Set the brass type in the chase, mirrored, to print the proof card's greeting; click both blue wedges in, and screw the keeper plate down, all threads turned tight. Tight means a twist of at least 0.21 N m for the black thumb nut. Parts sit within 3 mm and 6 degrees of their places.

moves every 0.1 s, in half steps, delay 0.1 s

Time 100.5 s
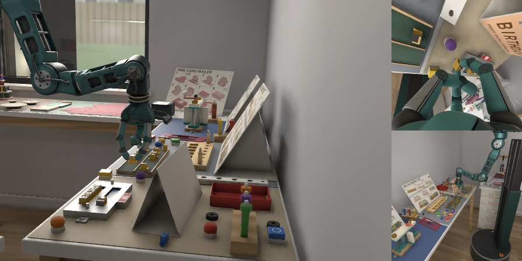C511 R454571507495591459489459410025t500530607i514508654m485509655e392521530

R474510360
R475512365
R477514380498498499500
R480514397
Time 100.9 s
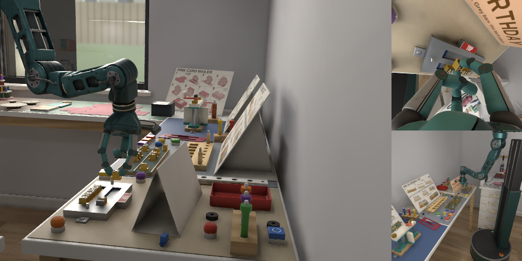C511 R449574479496591459490459409025t500530607i514508654m485509655e393519520

R486518428
R491520456
R496520482
R499518496
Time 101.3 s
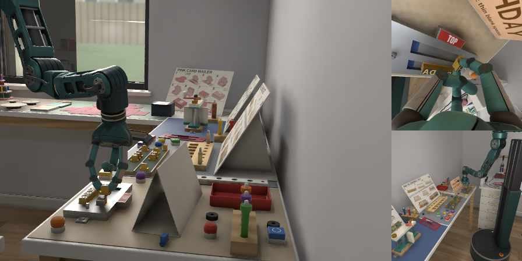C511 R447578468496591459490458410025t500530607i514508654m485509655e394517515

R500512500
hold
hold
hold
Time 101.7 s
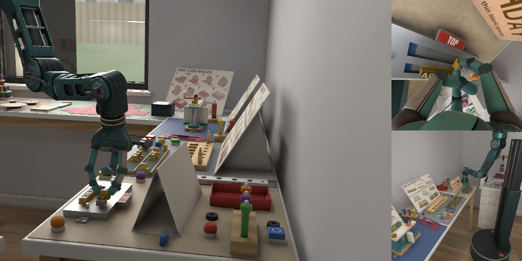C511 R447579468496591458490458410025t500529607i514508654m485509655e394517515

hold
R501500502501506502500
R502504501503512505500
R502506501
R500506500501504502500
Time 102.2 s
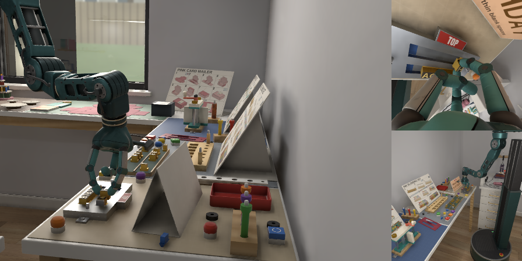C511 R447580468492591460486459410025t500530607i514508654m485509655e396516514

R500506500
R500506500
R500508500
R498510499
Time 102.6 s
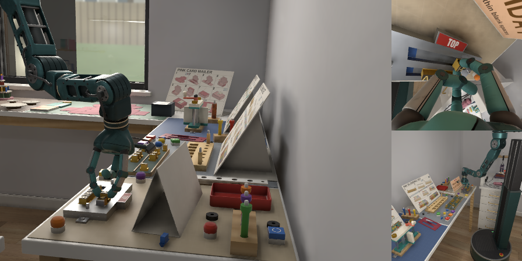C511 R447581468491591460486459410025t500530607i514508654m485509655e396516514

R499506496
R499504496
hold
hold
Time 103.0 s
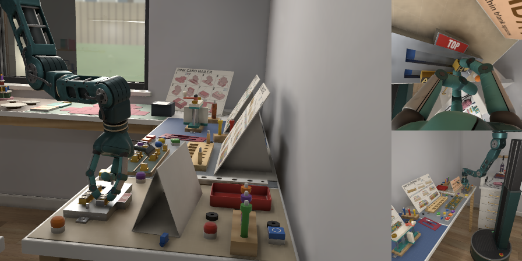C511 R447583468491591460486459410025t500530607i514508654m485509655e396516514

hold
hold
Ri504503500m498501500
Ri507504500m496502500
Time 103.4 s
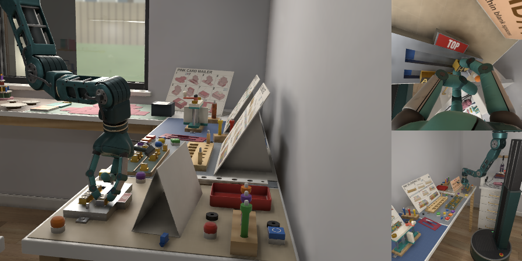C511 R447583468491591460486459410025t500530607i514508654m484509655e396516514

Ri508505500m495503500
Ri507504500m497502500
Ri501501500m499501499
Ri498499499m500500498
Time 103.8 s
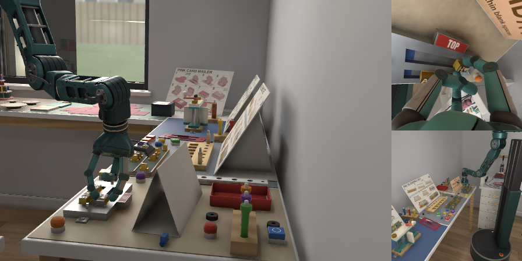C511 R446583468491591460486459410035t500530607i522513654m480512655e396516514

Ri497498499
hold
hold
R499484502497498497500m499500499
R500468508495492495500i499500499
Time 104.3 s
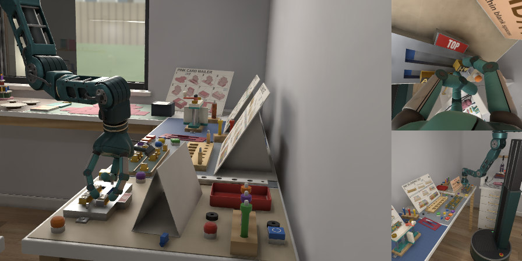C511 R447582468492591459486459410033t500530607i519511653m480511653e396516514

R502464532494476492500
R506470560493456494500
R510480592491434494500
R513486613489416493500
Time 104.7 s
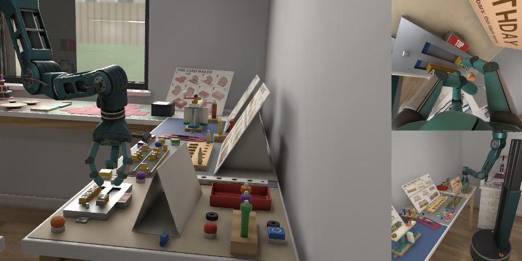C511 R449575479509589455510454412033t500530607i519511652m480512652e388521523

R513492626488406492500
R515494628488404492500
R517494629489404495500
R517494629491406495500
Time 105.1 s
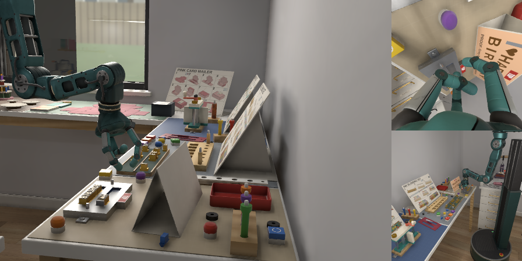C511 R453573505542584465560446441033t500530607i519511652m480512652e376525534

R519496628492406498500
R519496628492406500500
R521496628492404500500
R522498626492404500500
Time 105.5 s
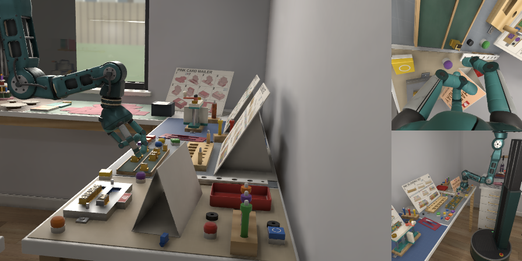C511 R457572533557582494582443494033t500530607i519511652m480512652e373525537

R522500626493406502500
R522502626493406504500
R523502622492410506500
R521504612492416506500
